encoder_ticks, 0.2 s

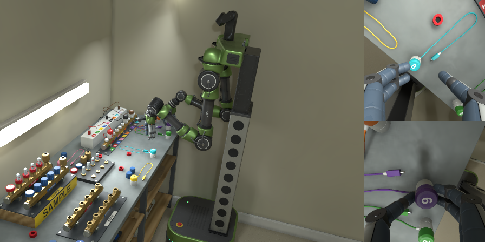R joints -3 -22 130 12 -70 162, 380 -184 54, 0 0 -100, -94 -35 0, 27, tips 0 -21 144, 12 23 147, -12 24 146. L joints 8 -9 135 34 -100 137, 401 203 143, 0 0 -100, 64 -77 0, 49, tips 0 34 145, 12 -32 146, -12 -33 146. Torso joints 627. Base. Camera -162 2007 1119, 18 -89 -41, -96 -24 10
2015,1801,3526,2183,1251,3896,27,0,-21,144,12,23,147,-12,24,146,2136,1947,3589,2432,906,3601,49,0,34,145,12,-32,146,-12,-33,146,627,0,0,2048

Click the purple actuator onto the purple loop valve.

2022,1831,3601,2203,1179,3878,13,0,14,125,12,-10,132,-12,-8,132,2136,1947,3589,2432,907,3601,50,0,34,145,12,-33,146,-12,-33,146,627,0,0,2048
